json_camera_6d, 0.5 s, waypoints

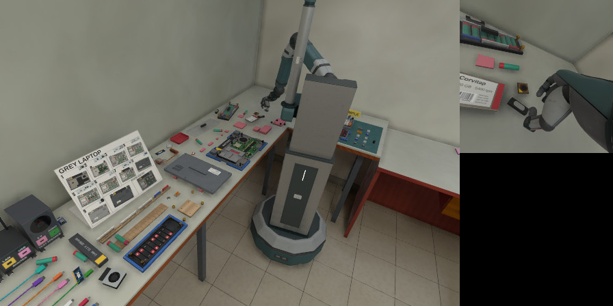R 262 -332 1986, -13 82 56, -35 -56 75, 17, tips 17 23 107, 17 67 108, 7 43 74. Base. Camera 1737, 5 -81 -58
{"arm": {"position": [0.262, -0.332, 1.986], "rotation": [-0.929, 0.094, -0.358, -0.346, -0.563, 0.750], "gripper": 0.017, "thumb": [0.017, 0.023, 0.107], "index": [0.017, 0.067, 0.108], "middle": [0.007, 0.043, 0.074]}, "base": [0.000, 0.000, 0.000]}

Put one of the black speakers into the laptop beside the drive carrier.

{"arm": {"position": [0.247, -0.282, 2.016], "rotation": [-0.923, 0.102, -0.370, -0.361, -0.559, 0.746], "gripper": 0.015, "thumb": [0.017, 0.026, 0.107], "index": [0.017, 0.068, 0.108], "middle": [0.007, 0.043, 0.075]}, "base": [0.000, 0.000, -0.001]}
